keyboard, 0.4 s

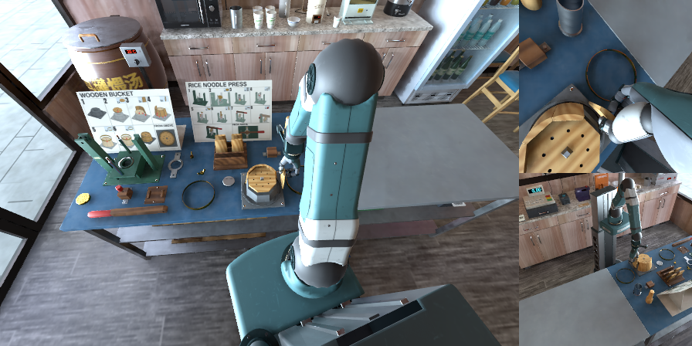R 80 699 481, -59 80 -10, 79 60 13, 3, tips 19 59 116, 22 76 99, 4 78 104. Base. Head -19 56. Camera 835, 0 83 57, 100 0 0

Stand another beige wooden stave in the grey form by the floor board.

> a13 f23 s1 x3
